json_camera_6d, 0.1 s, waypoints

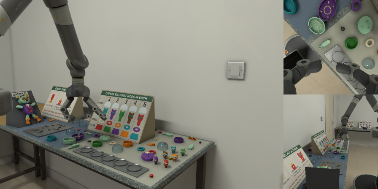R -310 122 1128, -1 99 14, 98 -1 20, 29, tips 0 -31 158, 30 122 160, 0 21 156, -30 122 160. Base. Camera 441, 1 -99 -15
{"arm": {"position": [-0.310, 0.122, 1.128], "rotation": [-0.197, -0.139, 0.971, 0.980, -0.013, 0.197], "gripper": 0.029, "thumb": [0.000, -0.031, 0.158], "index": [0.030, 0.122, 0.160], "middle": [0.000, 0.021, 0.156], "ring": [-0.030, 0.122, 0.160]}, "base": [0.000, 0.000, 0.000]}

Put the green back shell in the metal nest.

{"arm": {"position": [-0.330, 0.140, 1.165], "rotation": [0.012, -0.149, 0.989, 1.000, 0.010, -0.010], "gripper": 0.040, "thumb": [0.000, -0.034, 0.158], "index": [0.030, 0.124, 0.157], "middle": [0.000, 0.031, 0.160], "ring": [-0.030, 0.124, 0.157]}, "base": [0.000, 0.000, 0.000]}
